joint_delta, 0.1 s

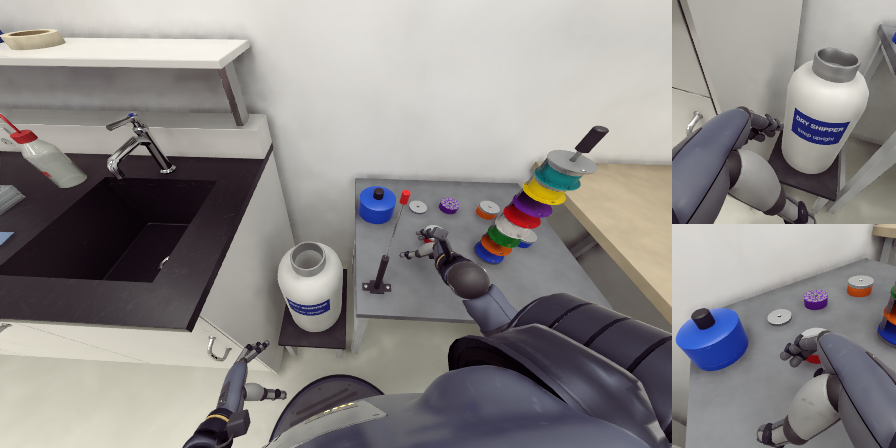R joints -34 25 18 136 3 -55 93, 402 -378 522, 64 30 -71, 43 -90 0, 80, tips 15 0 124, 24 94 125, 6 94 125, -10 40 66, -22 39 60. L joints -44 26 -21 134 -2 -33 59, 261 80 432, 11 -63 -77, -98 -18 0, 96, tips 15 12 123, 21 -106 124, 4 -106 125, -13 -107 122, -28 -104 102. Torso joints 649. Base. Head -21 49. Camera 123 -28 1058, 61 -24 -75, -36 -93 0

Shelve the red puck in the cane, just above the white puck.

R507489508489491500506501i500501500m500500500r500500500l500500500 L501500500499500500500500 B500500500
